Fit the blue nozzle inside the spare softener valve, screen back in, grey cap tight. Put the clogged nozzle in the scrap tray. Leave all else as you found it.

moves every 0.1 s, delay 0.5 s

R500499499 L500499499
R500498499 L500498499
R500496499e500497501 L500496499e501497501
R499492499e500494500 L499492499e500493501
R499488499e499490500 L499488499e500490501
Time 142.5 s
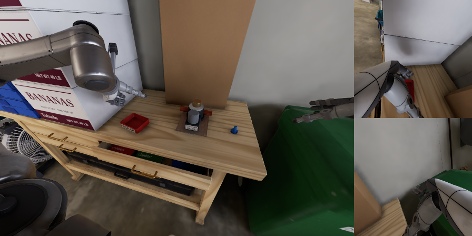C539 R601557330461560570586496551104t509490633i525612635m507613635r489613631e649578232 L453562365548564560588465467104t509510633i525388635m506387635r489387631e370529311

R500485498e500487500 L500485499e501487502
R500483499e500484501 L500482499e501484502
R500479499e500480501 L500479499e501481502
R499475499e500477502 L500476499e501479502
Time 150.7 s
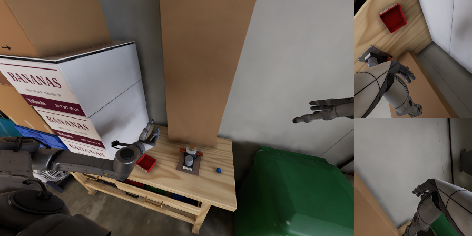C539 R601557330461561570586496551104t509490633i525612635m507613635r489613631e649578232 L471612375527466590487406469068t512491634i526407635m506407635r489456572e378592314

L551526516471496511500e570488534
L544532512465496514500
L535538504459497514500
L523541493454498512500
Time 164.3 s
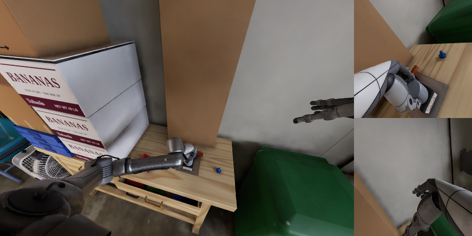C539 R601557330461560569586496551104t509490633i525612635m507613635r489613631e649578232 L518676367501600498445499416042t514479634i526420636m507421635r489454560e421629313

L500496498500445501500t503464489
L500496499500447502500t503464489
L500496498500464502500t503464489
L500496498500485501500t503464489i498519495
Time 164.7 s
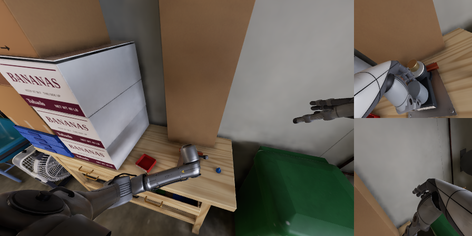C539 R601557330461560570586496551104t509490633i525612635m507613635r489613631e649578232 L517676367502600499522499403042t514480634i526421636m507421635r489454560e444640301

Lt503464489
Lt503464489
Lt503469491i498517496m499515495
Lt501487498i499507499m500506498
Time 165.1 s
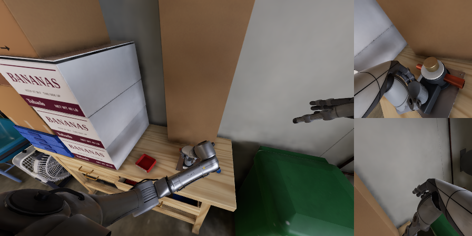C539 R601557330461560570586496551104t509490633i525612635m507613635r489613631e648578232 L517676367501600500580499440042t514480634i526421636m507422635r489454560e467638298

Lt500501500i499500500m501500500
L500496499500501500500i500499500m501500500
L500497499500502500500t500501500m500500499
L499498499500503500500i500500499
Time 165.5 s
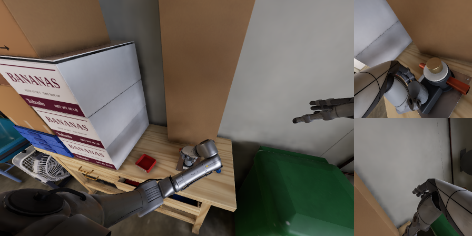C539 R601557330461560570586496551104t509490633i525612635m507613635r489613631e649578232 L517676366501600500582499442042t514480634i526421636m507421635r489454560e469638298

L499499499500505500500t500502500i500499500m499499500
L499499499500511500500t499505500i499495500m500495500r500501502e487501504
L499499499500519500500t499507500i499491500m500491500r500501506
L498500500500533499500t499504500i499494500m500492500r500503507
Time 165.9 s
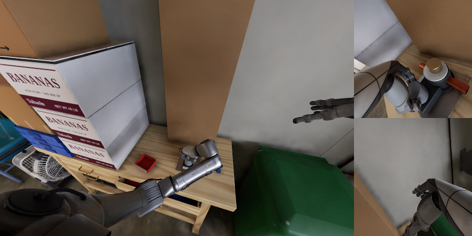C539 R601557330461560570586496551104t509490633i525612635m507613635r489613631e648578232 L518676367501600500581499441047t513481634i527418636m508419636r489454560e469638298

L497500500500545499500i500499500m500497500r500502507e447504509
L497500500500552499500m500501500r500501505
L498500499500554499500e438490517
L499499499500554499500t500499500r500500502
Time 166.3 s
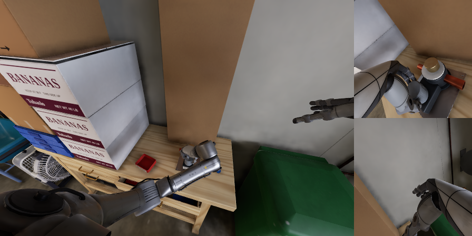C539 R601557330461560570586496551104t509490633i525612635m507613635r489613631e648578232 L518675367500600500570500428057t513486634i526412636m507413635r489455563e463639299

L499499499500554499500
L499499500499554499500e449467531
L498499500499554499500
L498499500499554499500
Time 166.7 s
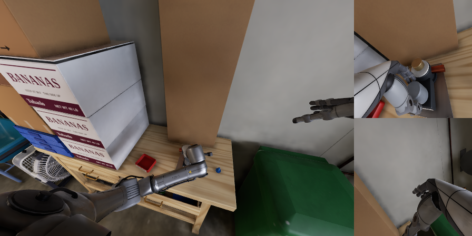C539 R601557330461560570586496551104t509490633i525612635m507613635r489613631e649578232 L518676367500600500505500400061t512488634i526411636m507411635r489457570e439638304

L498499500499554498500
L498498501498552498500
L498498501498548499500
L498497502499546500500
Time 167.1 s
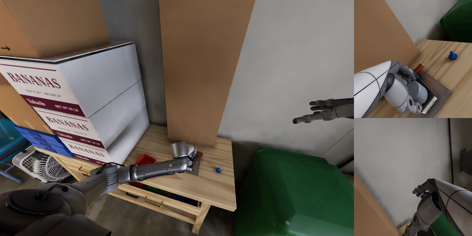C539 R601557330461560570586496551104t509490633i525612635m507613635r489613631e649578232 L518676366498600500432499427060t512487634i526411636m507411635r489457571e419625316

L499497502499546500500e533471526
L500497500498547499500
L501497498498550499500
L501497498499553500500
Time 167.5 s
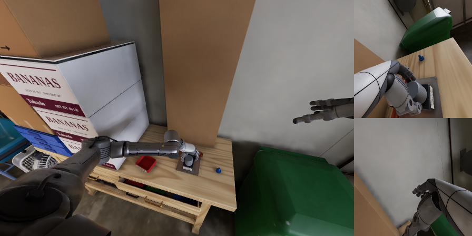C539 R601557330461560570586496551104t509490633i525612635m507613635r489613631e649578232 L518677366498600500400498495060t512487634i526411636m507411635r489457571e416601335

L501498499499555501500
L501498499499555501500t500498500i500502500m500503500
L501498498499554501500t501495500i500505500m500505500e567492500
L500497498499547501500i500505500m500505500
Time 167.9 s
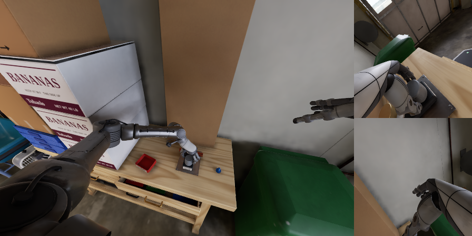C539 R601557330461560570586496551104t509490633i525612635m507613635r489613631e649578232 L517677367499600501420499560060t512487634i526411636m507411635r489457571e430594343

L499497499500528501500t501496500i500505500m500505500
Lt501496500i500506500m500505500
Lt501496500i500506500m500505500
Lt500501500i500501500m500506500
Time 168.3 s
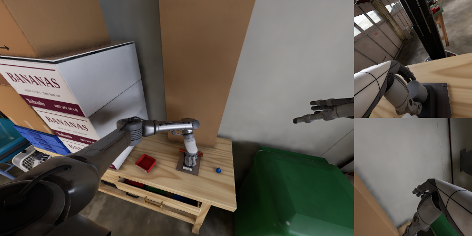C539 R601557330461560570586496551104t509490633i525612635m507613635r489613631e648578232 L518677366500600501488499599055t513485634i526414636m507414636r489457571e454592344

L499499499500496501500t501490499i499506499m500505499r500500499
L499499499500486501500t502475495i499512497m499510496r500500497
L498499500500473500500t504463489i498518495m499516493
L498499500500460499500t503464489m499516494r500500497e462504502
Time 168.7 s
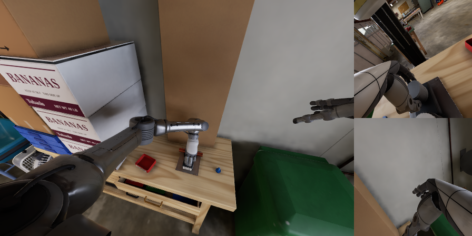C539 R600557330461560570586496551104t509490633i525612635m507613635r489613631e648578232 L518676367500600501513499599046t513482634i526419636m507419636r489457571e461591344

L498498499500450499500t503464489i498519496m500517495r500500497
L497498499500446499500t503465489i498520495r500500497
L497499499500445499500t503464489r500499497e444503494
L497499499501445500500t503464489m499518494r500499497
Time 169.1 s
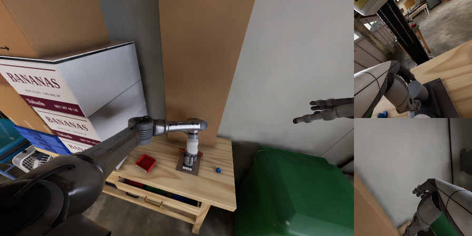C539 R601557330461560570586496551104t509490633i525612635m507613635r489613631e648578232 L517676366499600500492499600043t514480634i526421635m507421635r489457569e456592344

L497499499501446500500t503464489r500499497
L498500497500448499500t503465489r500499497e459524477
L498499497500450498500t503464489e467550462
L498499497501448498500t503464488r500499498
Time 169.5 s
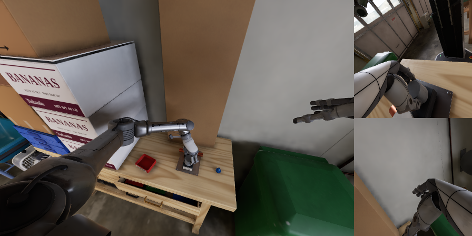C539 R601557330461560570586496551104t509490633i525612635m507613635r489613631e649578231 L518676367498600500426499567042t514479634i527421635m507421635r489456565e433593343

L499499497501446499500t503464489r500498499
L499498497501445500500t503464489
L500498497502445500500t503464489
L500498497502445500500t503465489
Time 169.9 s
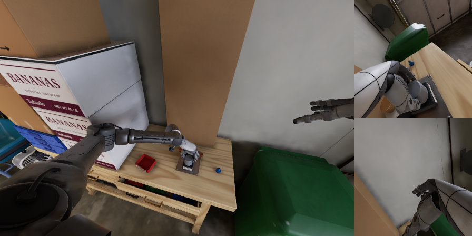C539 R601557330461560569586496551104t509490633i525612635m507613635r489613631e649578231 L518676367498600498400498496042t514479634i527421635m506421635r489455561e416602334

L500498498501445500500t503464489
L500497498501445501500t503464489
L500497498501445501500t503464489e563520479
L501497498501445501500t503464489e562508490
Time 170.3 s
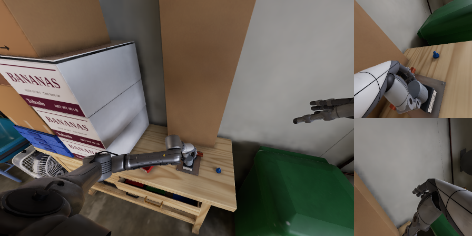C539 R601557330461560569586496551104t509490633i525612635m507613635r489613631e649578232 L518676367500600498433499426042t514479634i527421635m506421635r489453560e418626315

L501496499500445501500t503464489
L500496499500446501500t503464489i496520495
L501496499500449502500t503464488m500517494e562489498
L501496499500468502500t503464488
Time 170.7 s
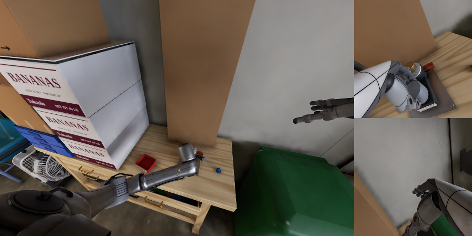C539 R601557330461560570586496551104t509490633i525612635m507613635r489613631e649578232 L517676367502600499507499400042t514479634i527421635m506421635r489453560e440640301

L500496499501488501500t503464488
Lt503464489i498520495
Lt503464489
Lt502472493i498515497m500513496
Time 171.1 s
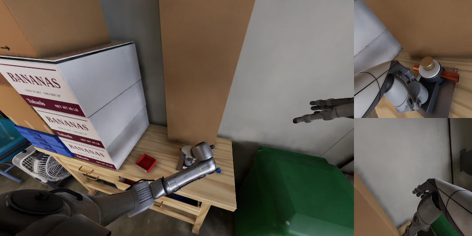C539 R601557330461560570586496551104t509490633i525612635m507613635r489613631e648578232 L517676367502600499575498434042t514480634i526421635m506421635r489453560e465639298

Lt500490499i499505499m500505499
L500496499500501500500t500501500i499500500m499500500
L500497499500502500500i500499500m500500499
L500497499500503500500m500500499
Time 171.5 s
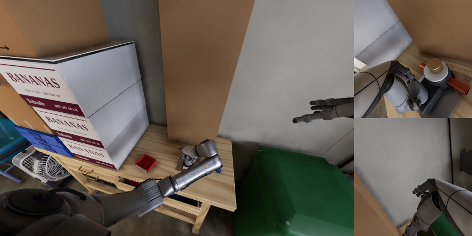C539 R601557330461560570586496551104t509490633i525612635m507613635r489613631e649578232 L517676367501600500582499442042t514480634i526421635m507421635r489453560e469638298

L499498499500503500500t500501500i500500499m501500500
L499499499500505500500t500503500i500498500m500498500
L499499499500512500500t499506500i500494500m500494500r500501503
L499499500500522500500t499506500i500491500m500491500r500503507
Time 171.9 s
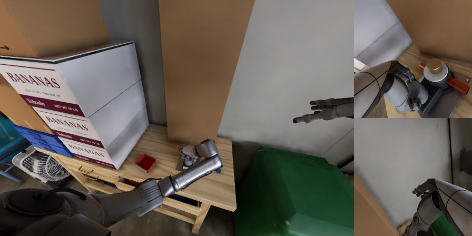C539 R601557330461560570586496551104t509490633i525612635m507613635r489613631e648578232 L517675367501600500581500441047t513482634i525419636m506419636r489453560e468638298

L498500500500536499500t499503500i500494500m500494500r500503507
L497500500499547499500i500499500m500498500r500502506e444502510
L497499499500552500500m500501500r500500504
L498500499500554499500r500500503e438489518
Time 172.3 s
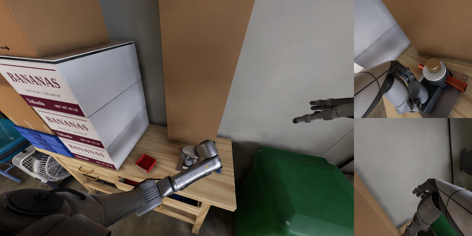C539 R601557330461560570586496551104t509490633i525612635m507613635r489613631e648578232 L518675367500600500575500433053t513485634i526415636m506416636r489453561e466639299

L499500499499554499500i500501500
L498499499499554499500t500499500e444473527
L499499500499554499500
L498499500499554498500
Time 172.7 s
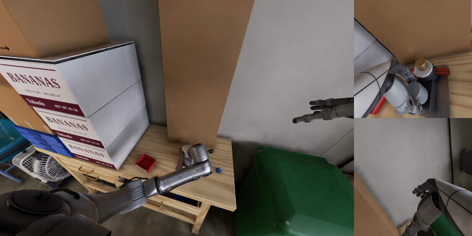C539 R601557330461560570586496551104t509490633i525612635m507613635r489613631e648578232 L518675367500600500521500402061t512488634i526410636m506410636r489457570e445640302

L498499500499554498500
L498498500499554498500
L498498501499552499500
L498498502498549499500
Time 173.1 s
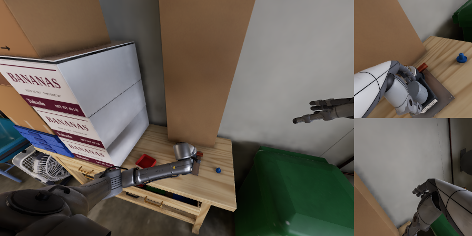C539 R601557330461560570586496551104t509490633i525612635m507613635r489613631e649578232 L518676367498600499444498417060t512487634i526411636m506411636r489456571e422629313

L498498502498548499500
L499497501499548499500
L501496499499550500500
L501496498499553500500
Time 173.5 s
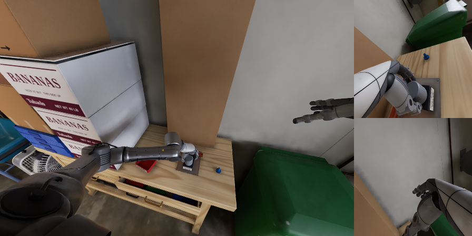C539 R601557330461560570586496551104t509490633i525612635m507613635r489613631e649578232 L518676366498600500402498482060t512487634i526411636m506411636r489456571e414607331

L501497498498554500500
L500498498498554501500m500501500
L500498499499554501500t501497500i500504500m500504500
L500498499500554501500t501496500i500505500m500506500
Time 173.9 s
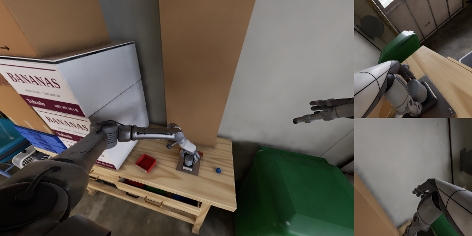C539 R601557330461560570586496551104t509490633i525612635m507613635r489613631e649578232 L517676367499600501414498551060t512487634i526411636m506411636r489456571e427594342

L500498498500540501500t501495500i500505500m500506500e548493498
L499498498500519501500t501496500i500505500m500506500
L498498499500505501500t501496500i500505500m500506500
Lt500501500i500506500m500506500
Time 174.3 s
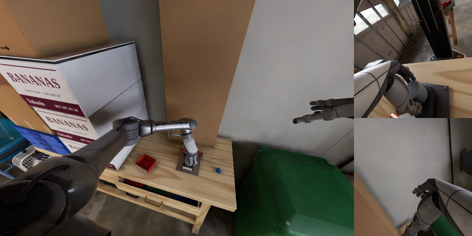C539 R601557330461561570586496551104t509490633i525612635m507613635r489613631e649578232 L517676367500600501476499597058t513486634i526412636m506412636r489456571e450593344

Lt500498500i500501500m500502499
L499499500500493501500t501483497i499507498m500508497r500500498
L499499500500481500500t503469493i498513497m500513495r500500497
L498499499500467500500t503464490i498517496m500518494r500500497
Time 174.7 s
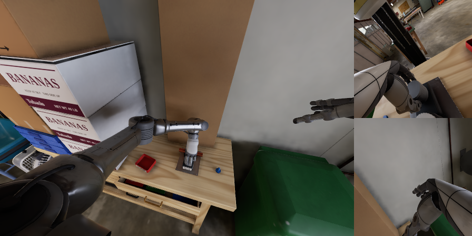C539 R600557330461560570586496551104t509490633i525612635m507613635r489613631e648578232 L517676367500600501512499599047t513482634i526419636m506420636r489456571e460591344

L497499499500455500500t503465490i498517496r500500497
L497499499500448500500t503464489i498519496m499519494r500500497e446505498
L497499499501446499500t503464489r500500497
L498499499501445499500t503464489r500499497
